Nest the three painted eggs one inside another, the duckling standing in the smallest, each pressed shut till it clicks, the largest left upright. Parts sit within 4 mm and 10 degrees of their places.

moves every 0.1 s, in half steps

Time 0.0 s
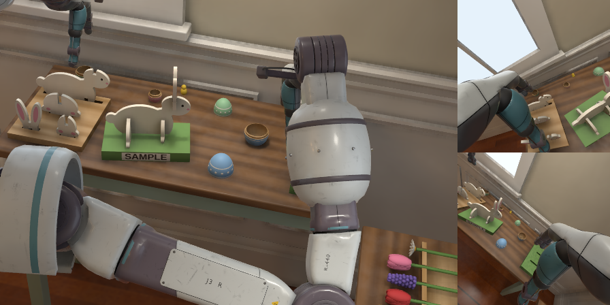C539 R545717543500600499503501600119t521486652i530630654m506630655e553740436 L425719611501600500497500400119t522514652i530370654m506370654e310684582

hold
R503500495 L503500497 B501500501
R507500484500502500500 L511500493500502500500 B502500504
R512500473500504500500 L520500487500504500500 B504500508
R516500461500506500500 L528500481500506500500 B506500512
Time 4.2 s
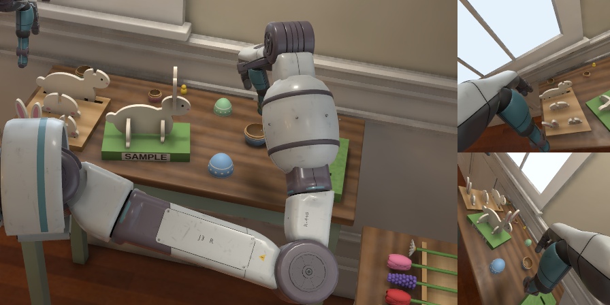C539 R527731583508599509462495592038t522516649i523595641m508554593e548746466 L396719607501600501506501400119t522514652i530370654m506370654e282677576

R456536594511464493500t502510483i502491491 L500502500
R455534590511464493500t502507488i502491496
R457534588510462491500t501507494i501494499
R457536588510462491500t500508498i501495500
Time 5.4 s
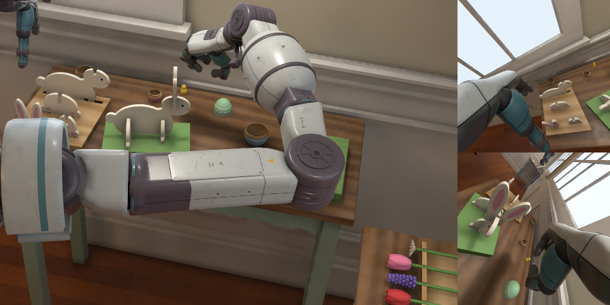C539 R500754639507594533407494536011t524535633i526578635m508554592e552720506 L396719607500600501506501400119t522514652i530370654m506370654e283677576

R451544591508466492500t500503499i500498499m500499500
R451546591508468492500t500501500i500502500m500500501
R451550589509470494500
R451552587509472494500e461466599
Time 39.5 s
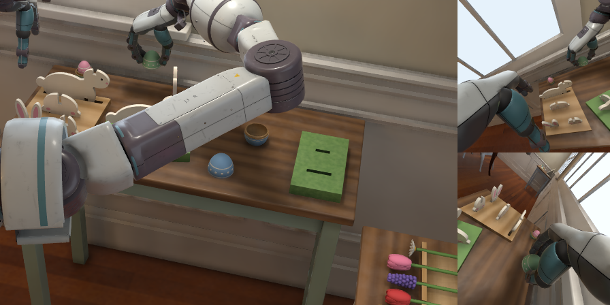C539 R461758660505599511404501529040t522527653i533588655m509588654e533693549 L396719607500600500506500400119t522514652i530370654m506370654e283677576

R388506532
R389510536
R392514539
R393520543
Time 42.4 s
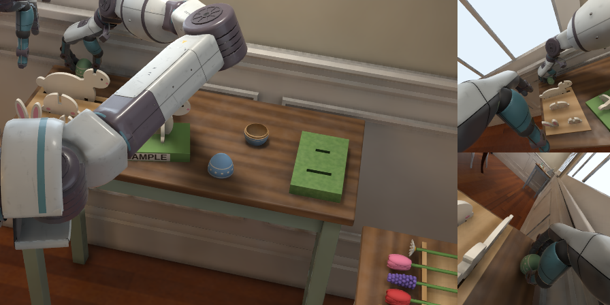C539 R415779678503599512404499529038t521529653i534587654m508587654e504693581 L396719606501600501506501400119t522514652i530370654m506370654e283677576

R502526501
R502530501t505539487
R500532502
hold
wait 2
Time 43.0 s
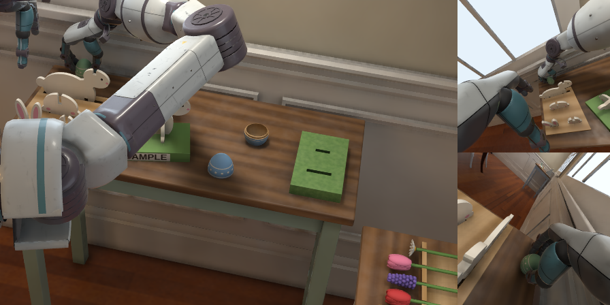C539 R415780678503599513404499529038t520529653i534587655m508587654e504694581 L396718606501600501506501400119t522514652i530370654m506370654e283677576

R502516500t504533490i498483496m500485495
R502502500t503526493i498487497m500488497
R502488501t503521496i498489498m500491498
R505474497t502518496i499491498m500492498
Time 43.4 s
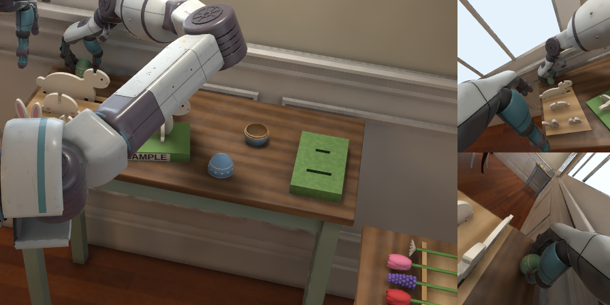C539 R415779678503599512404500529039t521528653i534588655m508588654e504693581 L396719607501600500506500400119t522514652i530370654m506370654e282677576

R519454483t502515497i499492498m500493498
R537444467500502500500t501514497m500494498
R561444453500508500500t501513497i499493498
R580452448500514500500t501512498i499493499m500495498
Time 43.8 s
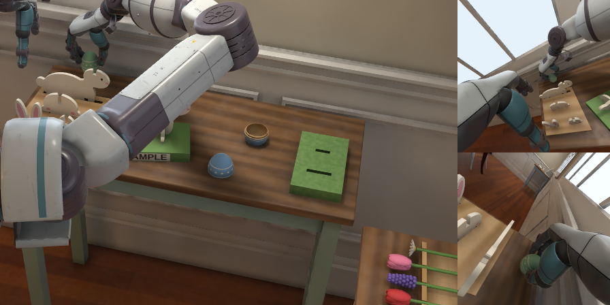C539 R422769672504599512405500531039t521528653i534588655m508588654e512688573 L396719607501600500506500400119t522514652i530370654m506370654e282677576

R593460448498518500500t501511498i499494499
R597466449498520500500
R599474450498520499500
R600476452498522499500t500511498
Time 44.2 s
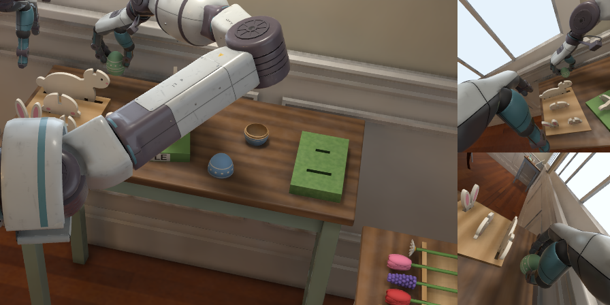C539 R442762661505599511410499544040t521528653i534588655m508588654e527687555 L396719607501600500506500400119t522514652i530370654m506370654e282677576

R603480456498522500500m501496499
R603484458500524500500t500510498
R605488455500524498500
R605488455498526499500i499495499
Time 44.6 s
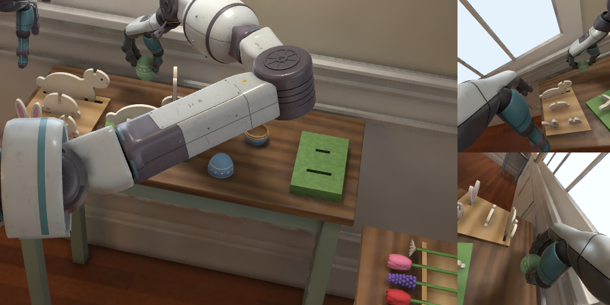C539 R463758652507599511419499559040t521528653i534588655m509588654e540693537 L396719607501600500506500400119t522514652i530370654m506370654e282677576

R605490457498526499500
R605494457498526499500
R607496459500526498500
R607500459500526498500
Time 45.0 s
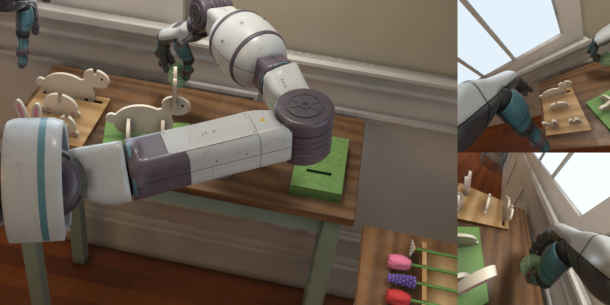C539 R485756643508599509431499573040t521528653i534588655m509588654e549707519 L396719607501600501506500400119t522514652i530370654m506370654e282677576

R607502457500524500500
R607502457498524499500
R607506457498524499500
R605508455498522499500e503574442
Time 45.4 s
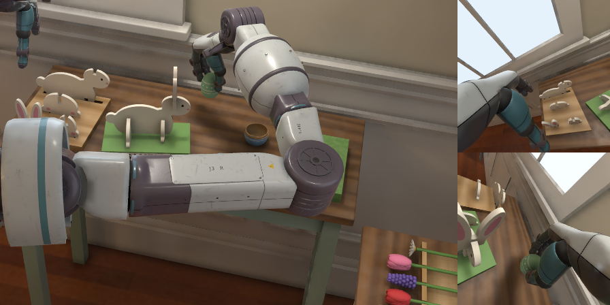C539 R507757634509599507444499583040t521528653i534588655m509588654e552727505 L396719607501600501506501400119t522514652i530370654m506370654e282677576

R604512453500522498500
R604514453500520498500
R604518451500518498500
R599524450498514499500
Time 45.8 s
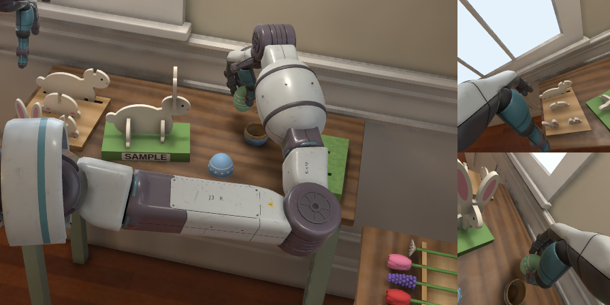C539 R528760624510599506457499590040t521528653i534588655m509588654e551742493 L396719607501600501506501400119t522514652i530370654m506370654e282678576

R582526456498510499500
R560524466
R532516480
hold
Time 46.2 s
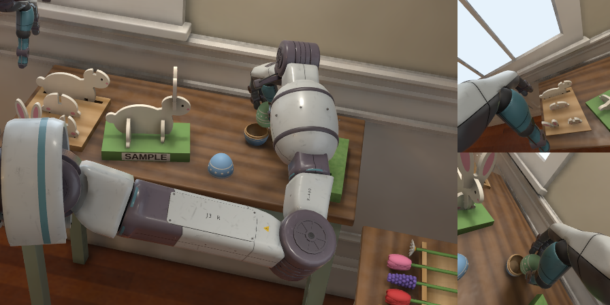C539 R540765617510599505461499592040t521528653i534588655m509588654e549751486 L396719607501600501506500400119t522514652i530370654m506370654e282678576

hold
hold
hold
R484508500500500498500
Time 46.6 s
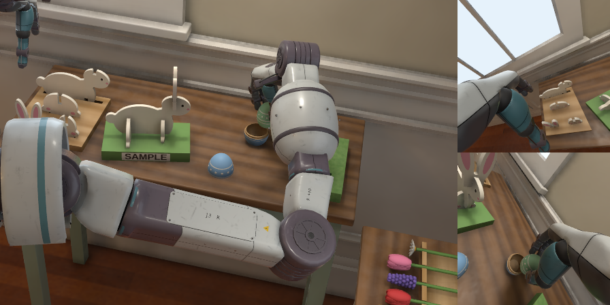C539 R541765616511599505461500592040t521528653i534588655m509588654e549750486 L396719607501600500506500400119t522514652i530370654m506370654e282677576

R469518499
R469530501
R484536500
R494538499
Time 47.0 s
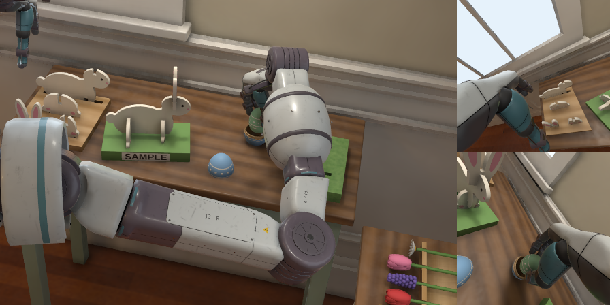C539 R536770616512599504461501592040t521528653i534588655m509588654e548752485 L396719607501600500506500400119t522514652i530370654m506370654e283677576

R500536500e497506488
R500530500
R500522500t501508499i500496499m499496499
R500514500t500503500i500499500m500499500
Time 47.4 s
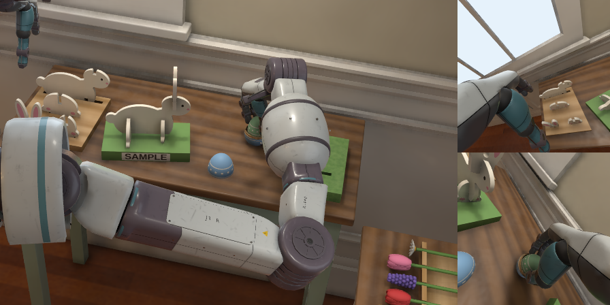C539 R536777616512599505461500592040t521527653i534588655m509588654e548753483 L396719607501600501506500400119t522514652i530370654m506370654e283677576

R500506500t500499500i500501500m500501500
R500502500
Rt500499500i500501500m500501500
Ri500501500m500501500
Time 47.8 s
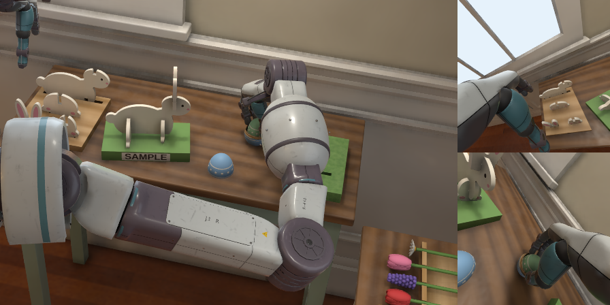C539 R536778616512599505461500592043t520526653i534589655m509590654e548753483 L396719607501600501506500400119t522514652i530370654m506370654e282677576

Rt500497500i500504500m500503500
Rt500497500i500505500m500504500
Rm500503500
R500496500i499501500m500501500
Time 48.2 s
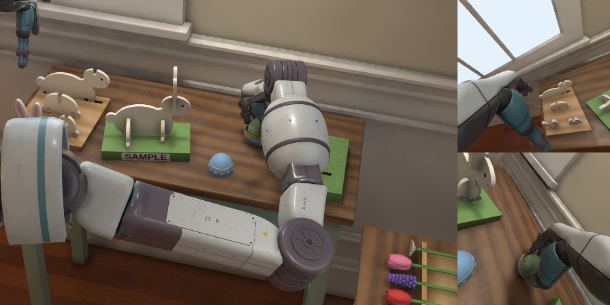C539 R536778616512599505461500592050t520523653i534594655m509593654e548753483 L396719607501600501506500400119t522514652i530370654m506370654e282677576

R500476500t501497500i499503500m500503500
R498454499t501493500i500506500m500506500
R491446490500500502500t501492500i500507500m500508500
R482450477499500502500
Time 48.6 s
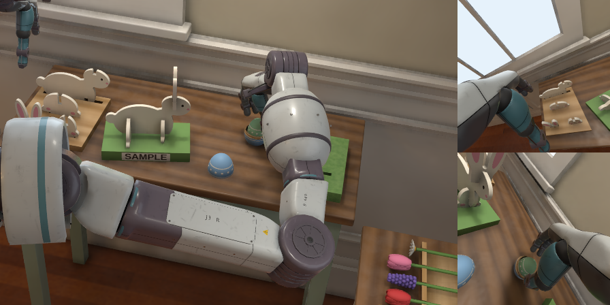C539 R535770616511599505460500592062t521517653i534599655m509599655e548752484 L396719607501600500506500400119t522514652i530370654m506370654e282677576

R469464456497500505500
R453478437496500507500
R443494423496500509500
R440502417496500509500e480542449
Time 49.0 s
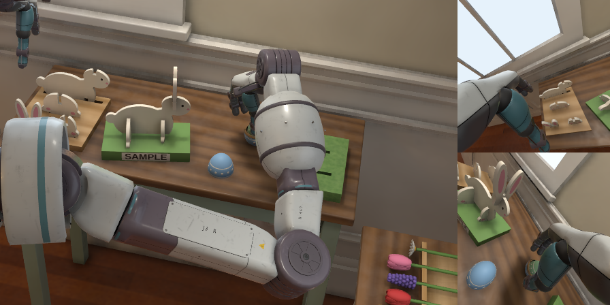C539 R526765604507600503461500592066t521515653i534601655m509602655e546758478 L396719607501600500506500400119t522514652i530370654m506370654e282677576

R440514417494500510500
R443524421494500510500
R455530441496500507500
R471532462497500505500
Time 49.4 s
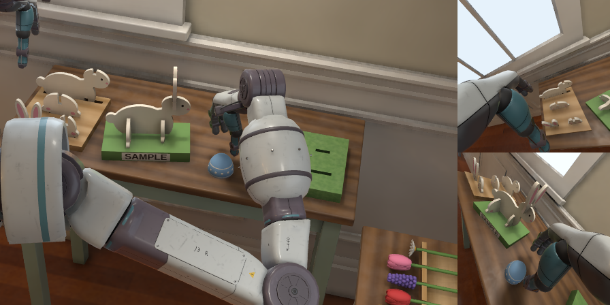C539 R515768589502600501461500592066t521515653i534601655m509602655e541768467 L396719607501600500506500400119t522514652i530370654m506370654e282677576

R485522481
hold
hold
hold
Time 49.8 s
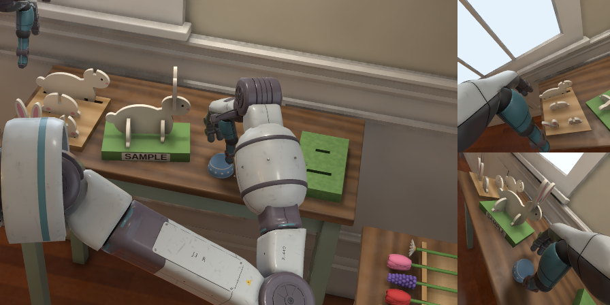C539 R513771586501600500461500592066t521515653i534601655m509602655e539770465 L396719607501600500506500400119t522514652i530370654m506370654e282677576

R500520500
R500540500499500502500
R500554500
R500554500
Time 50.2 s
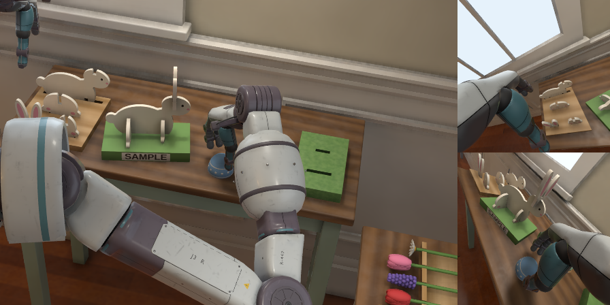C539 R512778586500600499461500592066t521515653i534601655m509602655e538772462 L396719607501600501506500400119t522514652i530370654m506370654e282677576

R500546500
R500532500
R500516500
hold
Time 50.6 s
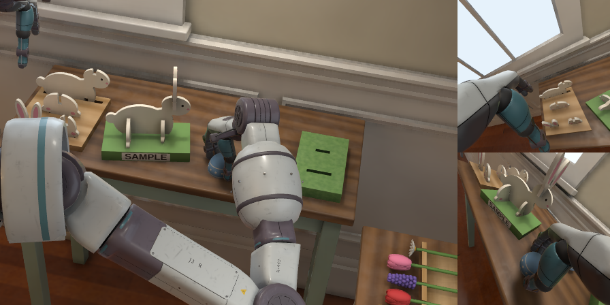C539 R512785586500600499461500592066t521515653i534601655m509602655e536774460 L396719607501600501506500400119t522514652i530370654m506370654e282677576

hold
R500500500
Rt500504500i500498500m500498500
R500502500t500507500i500495500m500495500
Rm500495500
Rt500505500i500495500m500495500
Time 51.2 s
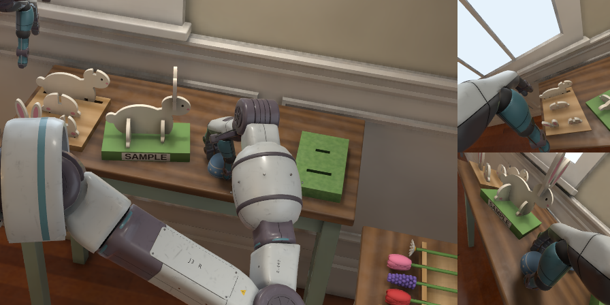C539 R512786586500600500461500592059t522519653i534598655m509599655e536774460 L396719607501600501506500400119t522514652i530370654m506370654e282677576

Rt500499500i500495500m500500499
Rt500502500i500499500m500499500
Rt500506499i500499499m500498499
Rt501511498i499497499m500495499
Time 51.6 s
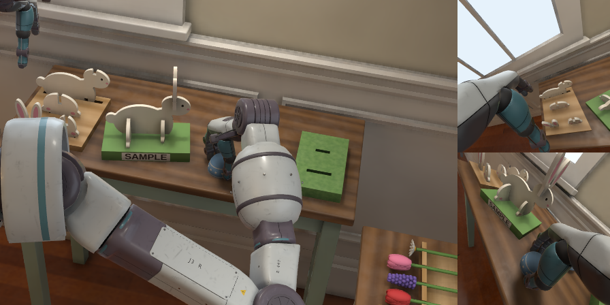C539 R512786586500600500461500592057t521520653i534596655m509597654e536774460 L396719607501600501506500400119t522514652i530370654m506370654e282677576

Rt501509499m500496499
Rt500509499i499495500m500495499
hold
hold
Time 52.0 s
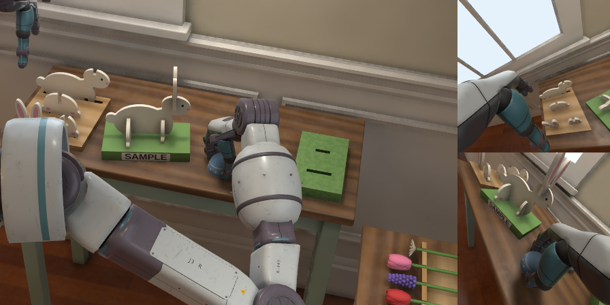C539 R512786586500600500461500592055t521521653i533596655m509597654e536774460 L396719607501600501506500400119t522514652i530370654m506370654e282677576

hold
hold
R500486500
R500468500
R500444502
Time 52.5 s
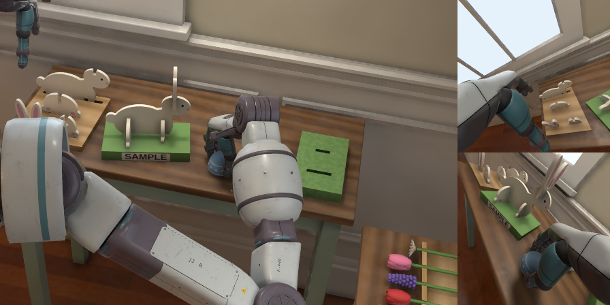C539 R513783586500600500461500592055t521521653i533596655m509597654e536773461 L396719607501600501506500400119t522514652i530370654m506370654e282677576

R503430503
R516428517
R534436533
R553448553
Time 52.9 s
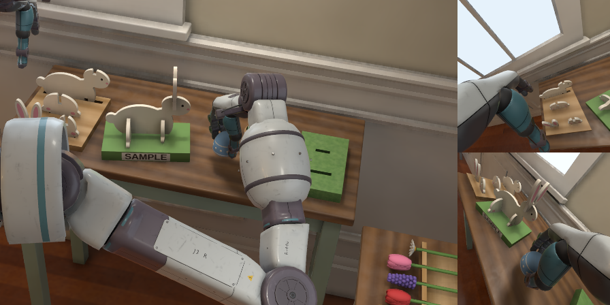C539 R515770588500600500461500592055t521521653i533596655m509597654e541767468 L396719607501600501506501400119t522514652i530370654m506370654e282677576

R565458567
R573472573
R575482575e525444554
R577494575e522444548
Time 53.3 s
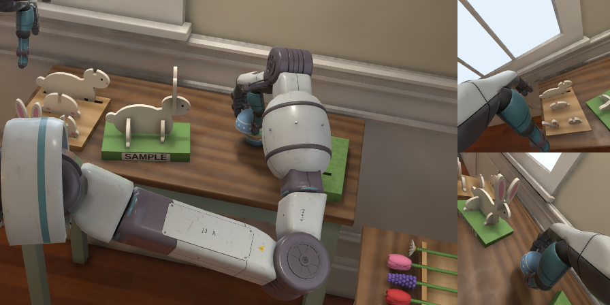C539 R530762604499600499461501592055t521521653i533596655m509597654e547756481 L396719607501600501506501400119t522514652i530370654m506370654e283677576

R572504572
R556516555
R535522537
R516518517
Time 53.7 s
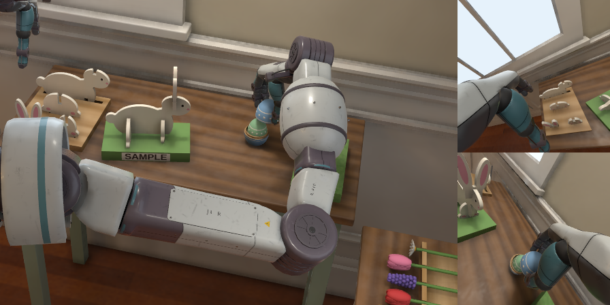C539 R542764615499600499461501592055t521521653i533596655m509597654e549748488 L396719607500600501506501400119t522514652i530370654m506370654e283677576

R505508505
hold
hold
R482512500
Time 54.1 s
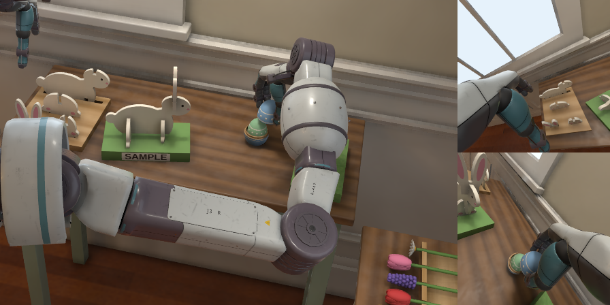C539 R543765616500600500461500592055t521521653i533596655m509597654e549748488 L396719607501600501506501400119t522514652i530370654m506370654e282677576

R465522500
R463534500
R471540500
R484544502502500500500
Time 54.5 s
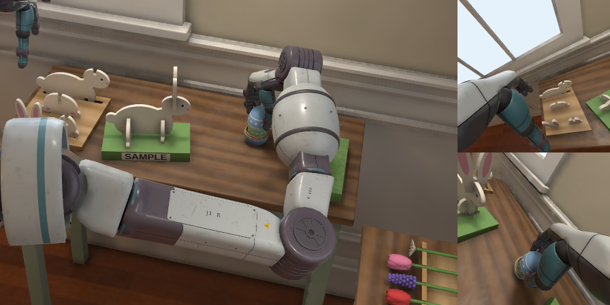C539 R536771616500600499461500592055t521521653i533596655m509597654e549750487 L396719607501600500506500400119t522514652i530370654m506370654e282677576

R494540501
R500530500
R500522498
R500510500
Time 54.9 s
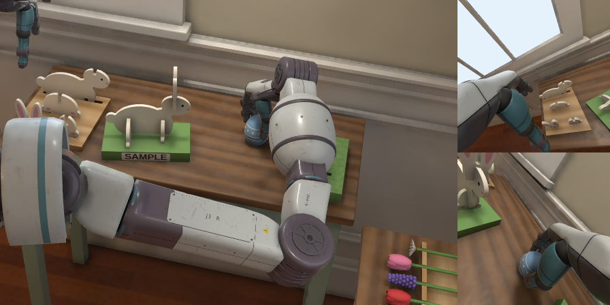C539 R536778616500600500461500592055t521521653i533596655m509597654e548753485 L396719607501600501506500400119t522514652i530370654m506370654e283677576

R500504500
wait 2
R500506500t502518498i500491499m500491499
R500508500t504532493i499484497m499484496
R500512500t504539490i498480496m499481495
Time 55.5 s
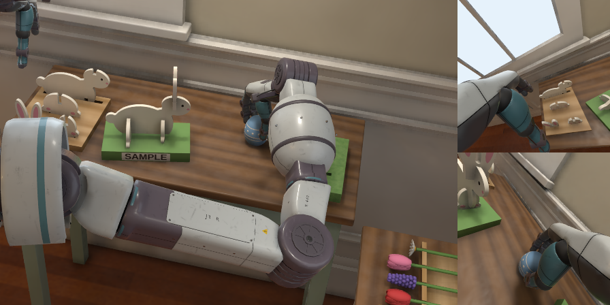C539 R535778616500600501461499592053t521522653i534595654m508596654e548753485 L396719607501600501506501400119t522514652i530370654m506370654e282677576

R500516500
R502522500t504540489i498480496m500480495e501496496
R502526500
R502528500
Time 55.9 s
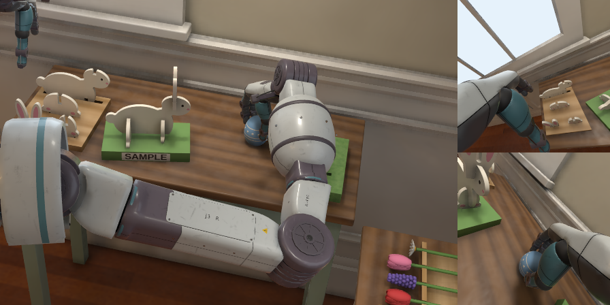C539 R535779616500600501461499592052t521522653i534594654m508596654e548752485 L396719606501600501506501400119t522514652i530370654m506370654e282677576

R502532500
hold
hold
R502516501t503534492i498483497m500483496
R502502501t503527494i498486498m500487497
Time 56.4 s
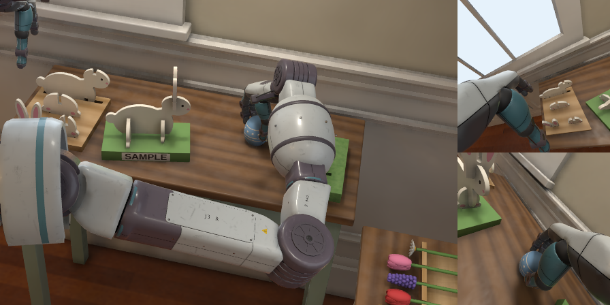C539 R535779616500600501461499592052t521522653i534594654m508596654e548752485 L396719606501600501506501400119t522514652i530370654m506370654e282677576

R502496501t502523496i499488499m500489498
R502492500t502520497i499490499m500490498
R500488498t501518497i499491498m500491498
R500486500t501516498i499492499
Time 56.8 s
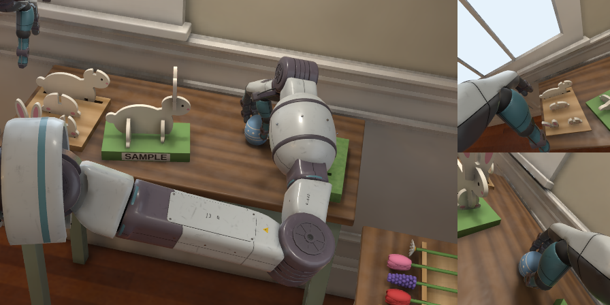C539 R536777616500600500461500592053t521521653i534595655m508596654e548752485 L396719607501600500506500400119t522514652i530370654m506370654e282677576

Rt501515498m500492499
R500496500i499493499m500493499
Rt501514498
hold
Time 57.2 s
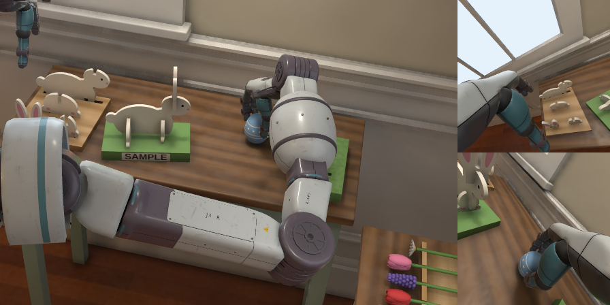C539 R536776616500600500461500592054t521521653i534595655m508596655e548752485 L396719607501600500506500400119t522514652i530370654m506370654e282677576

R500500500
R500506500t501513498
R500510500
R500512500i499494499
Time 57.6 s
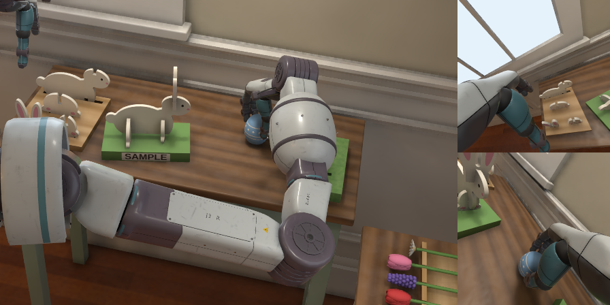C539 R536777616500600500461500592054t521521653i534595655m508596655e548752485 L396719607501600501506500400119t522514652i530370654m506370654e282677576

R500510500t501510499i499495500m500495499
R500506500t500503500i500498500m500498500
R500504500t500499500i500501500m500501500
hold
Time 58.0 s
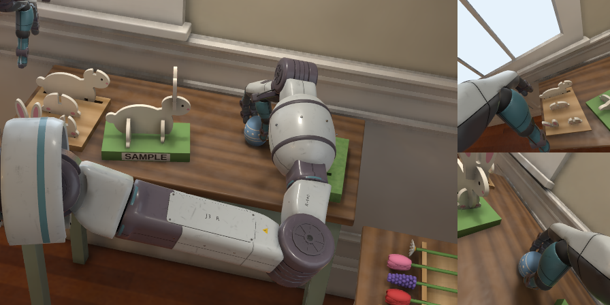C539 R535778616500600500461500592056t521519653i535595655m508596655e548752485 L396719607501600501506501400119t522514652i530370654m506370654e282677576

Ri500501500m500501500
Rt500499500i500501500m500501500
R500502500t500497500i500503500m500503500
Rt500494500i500506500m500506500
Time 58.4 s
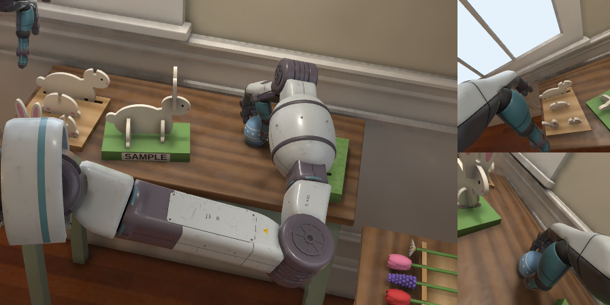C539 R536779616500600500461500592060t521518653i535598655m508598655e548752485 L396719607501600501506500400119t522514652i530370654m506370654e282677576

Rt500496500i499504500m500504500
R500496500t500498500m501501500
R500476500
R500450500t500501500
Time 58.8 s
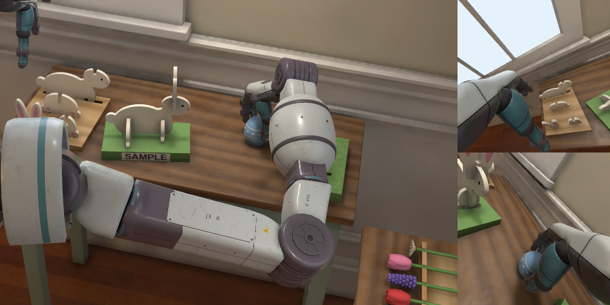C539 R536777616500600500461500592067t521514653i534602655m509602655e548752485 L396719607501600500506500400119t522514652i530370654m506370654e282677576

R501426494
R501412485
R502406475
R504406466498500500500
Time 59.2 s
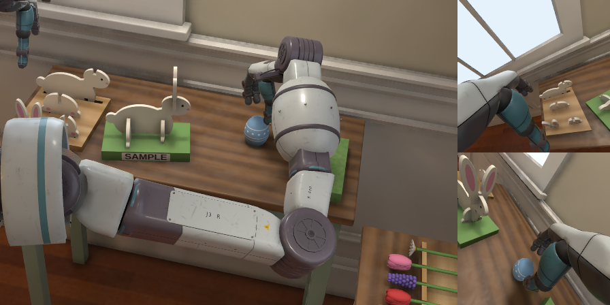C539 R536760614500600501461499592066t521515653i534602655m509602655e549750487 L396719607501600500506500400119t522514652i530370654m506370654e282677576

R506410455
R507420451e503490495
R506444454e501498494
R504468462e499504494
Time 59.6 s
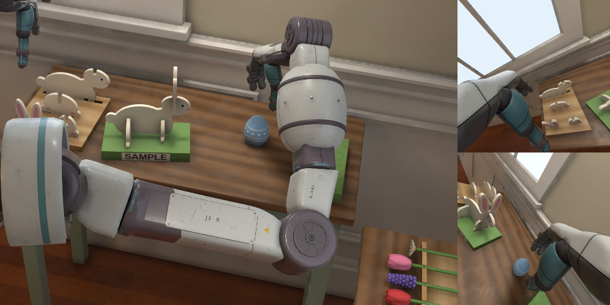C539 R537744604500600501461499592066t521515653i534602655m509601655e549749486 L396719607501600500506500400119t522514652i530370654m506370654e283677576

R503488479
R503498493
hold
hold
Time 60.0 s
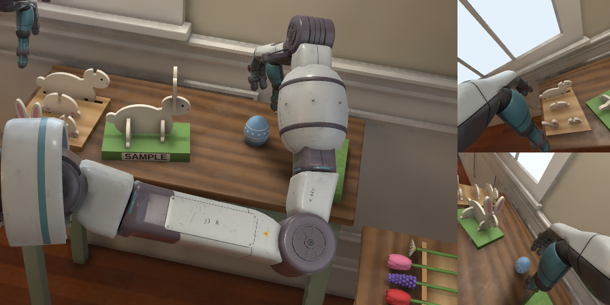C539 R537742601500600500461500592066t521515653i534602655m509601655e549750486 L396719607501600500506500400119t522514652i530370654m506370654e282677576

hold
hold
hold
R500500500
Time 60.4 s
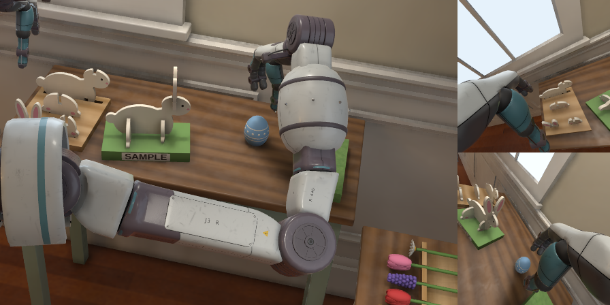C539 R537742601500600500461500592066t521515653i534602655m509601655e549750486 L396719607501600501506500400119t522514652i530370654m506370654e282677576

hold
hold
hold
hold
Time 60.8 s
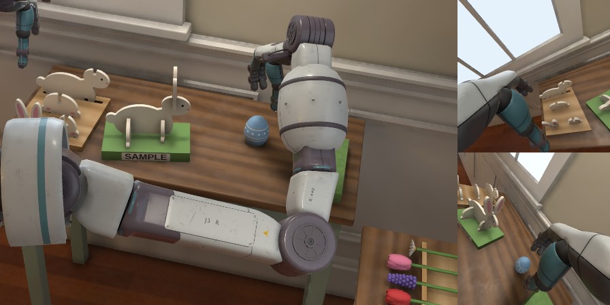C539 R537742601500600500461500592066t521515653i534602655m509601655e549750486 L396719607501600501506500400119t522514652i530370654m506370654e282677576

done
